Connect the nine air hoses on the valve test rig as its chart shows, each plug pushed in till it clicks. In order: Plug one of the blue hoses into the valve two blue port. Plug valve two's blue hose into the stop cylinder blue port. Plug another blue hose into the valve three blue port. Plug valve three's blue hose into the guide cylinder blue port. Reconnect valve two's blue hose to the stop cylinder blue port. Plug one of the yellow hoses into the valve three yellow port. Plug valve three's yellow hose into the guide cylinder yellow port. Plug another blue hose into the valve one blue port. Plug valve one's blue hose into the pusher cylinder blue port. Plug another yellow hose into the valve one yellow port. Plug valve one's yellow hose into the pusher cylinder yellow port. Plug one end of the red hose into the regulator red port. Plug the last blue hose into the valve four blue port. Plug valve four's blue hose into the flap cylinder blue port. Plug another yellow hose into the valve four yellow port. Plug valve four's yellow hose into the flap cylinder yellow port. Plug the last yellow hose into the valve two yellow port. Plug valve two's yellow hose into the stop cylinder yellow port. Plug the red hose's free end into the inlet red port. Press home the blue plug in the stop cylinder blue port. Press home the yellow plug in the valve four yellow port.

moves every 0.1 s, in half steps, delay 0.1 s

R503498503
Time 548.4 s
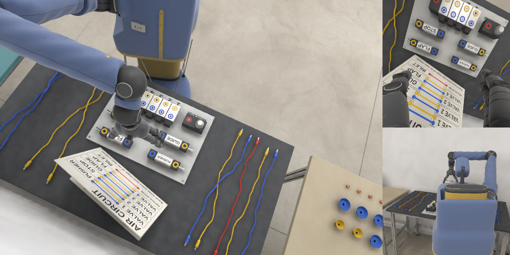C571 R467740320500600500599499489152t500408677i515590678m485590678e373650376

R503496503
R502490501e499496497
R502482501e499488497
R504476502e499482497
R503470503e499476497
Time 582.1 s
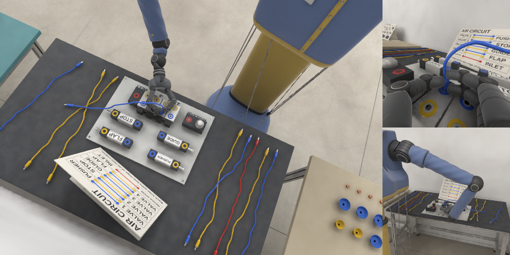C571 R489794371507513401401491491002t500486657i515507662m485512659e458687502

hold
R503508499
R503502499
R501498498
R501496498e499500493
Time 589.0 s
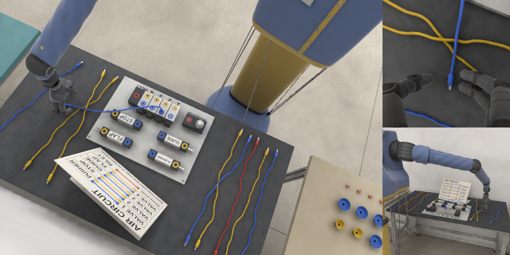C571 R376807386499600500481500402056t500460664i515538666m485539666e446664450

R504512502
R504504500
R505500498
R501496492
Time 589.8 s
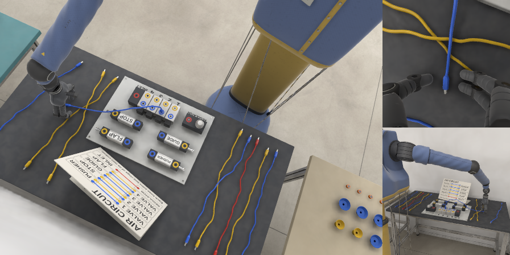C571 R375809382499600500481500402056t500460664i515538666m485538666e448666445

R500496478
hold
Rt500502498i500496494m500496494
R504486506t500505494i500495494m500495494
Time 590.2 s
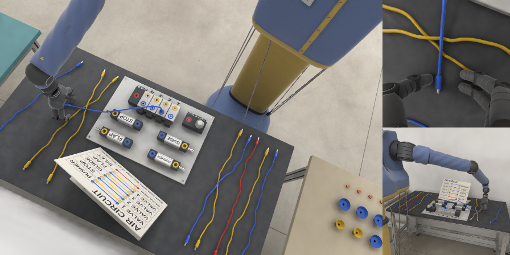C571 R374809379499600500481500402054t500461664i515537665m485537665e448667441

R506476511m500495495
R505470515i500496499m500496499
R506472516t500501499
R506472511t500501500m500498500e499488502
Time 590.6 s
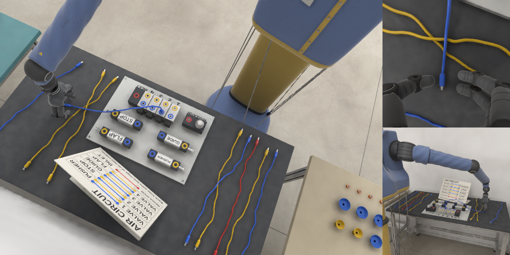C571 R375805381499600500481500402044t500465658i515532660m485532661e447664446

R506474511t500502501
R503484508t500501501i500497499m500497499
R503496503t500509497i500493497m500492497
Rt500501500i500501500m500500499
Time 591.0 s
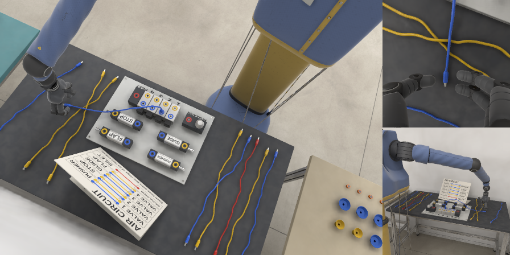C571 R375802383499600500481500402037t500468658i515528659m485528659e446661448

Ri500502501m500502501
Rt500497501
Rm500502501
Ri500501500
hold
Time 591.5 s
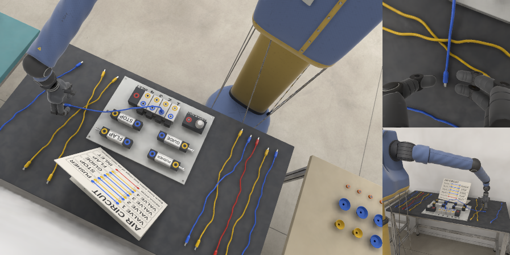C571 R375802383499600500481500402040t500468658i515530660m485530660e446661448

hold
R504494500
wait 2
R504496502
hold
R504502502t500506500i500495500m500495500
R506512502
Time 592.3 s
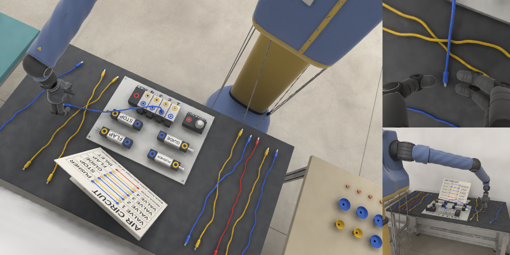C571 R375802382499600500481500402040t500468658i515530660m485530660e446661448

R506520502i500495500m500495500
R506522502t500502500i500495500m500495500
R506522502t500502500m500497500
R504520502t500502500
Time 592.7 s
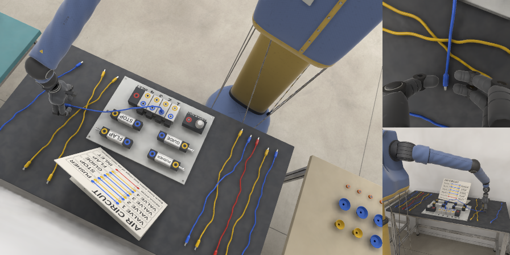C571 R375807383499600500481500402028t500474658i515524660m485524660e447665446

R504514502t500499500m500498500
R504510502t500502499i500497499m500496499
R504506502t500501500i500499500m500499500
R504504500i500501500m500501500
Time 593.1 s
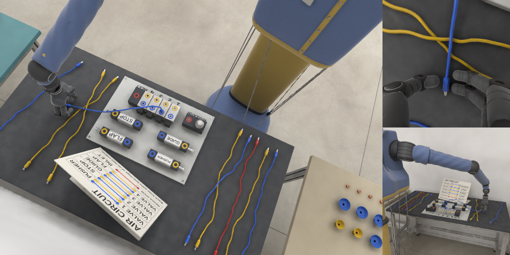C571 R375811383499600500481500402023t500475658i515521660m485521660e448667445

R504500500
hold
Rt500504501i500497501m500497501
Ri500496501m500496501
Rt500504501
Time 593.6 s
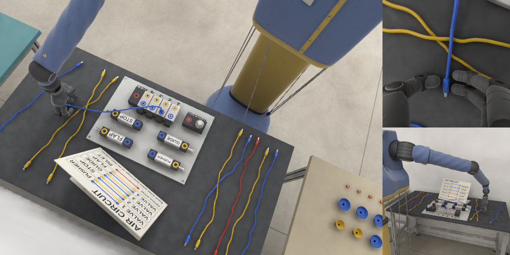C571 R375811383499600500481500402020t500478658i515521660m485520660e448668445

Rt500504500i500495500m500495500
Ri500495500m500495500
Rt500503500i500495500m500495500
Rt500498500i500496500m500501500
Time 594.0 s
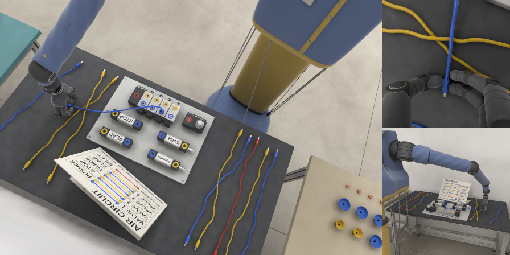C571 R375811383499600500481500402010t500482658i515515660m485515660e448668445

Rt500498500i500495500m500501500
hold
Ri500496500
Ri500496501
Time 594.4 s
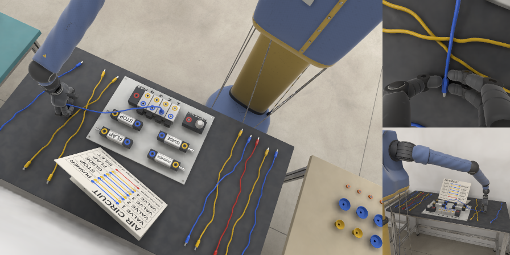C571 R375811382499600500481500402010t500480658i515511659m485515660e448668445

Ri500496501
Ri500495500
Ri500495500
R503500503500498500500i500495500
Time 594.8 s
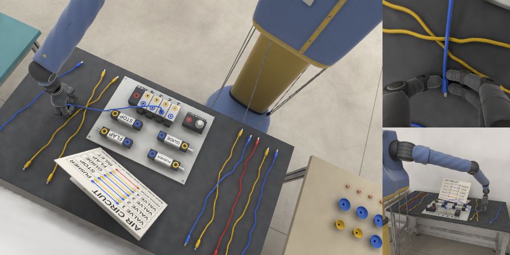C571 R375811382499600500481500402009t500480658i515507660m485515660e448668445

Rt500503499i500499499m500499499
Rt500507498i500498498m500496499
R506500502t500510496i500495497m500494497
hold
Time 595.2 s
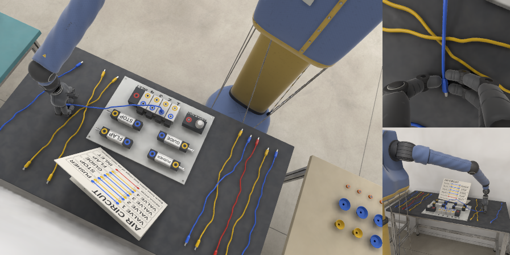C571 R375811383499600500481500402007t500481658i515507659m485515659e448668445

Ri500494497m500494497
hold
Rt500508496
Rm500494498
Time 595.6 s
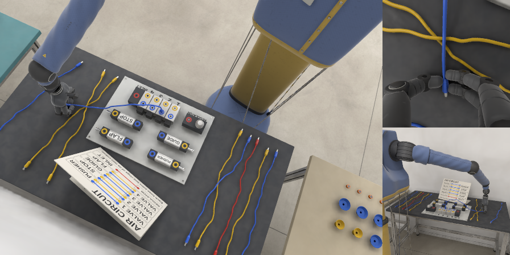C571 R375811383499600500481500402006t500482658i515507659m485515659e448668445

hold
Rt500511495i500492496m500492497
R504492500t500516491i500487493m500487494
R504486500t500517490i500486492m500486493
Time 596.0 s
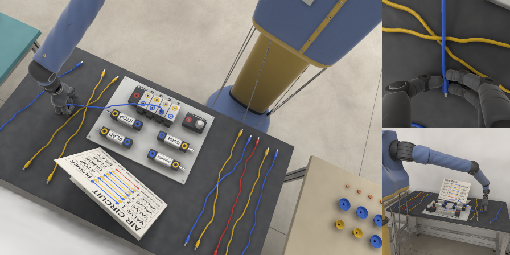C571 R375811383499600500482500402005t500483658i515506659m485514659e448667445

R504480502t500517490
R507470505i500486492m500486493
R520456515500502500500
R536442522497506497500e487464551
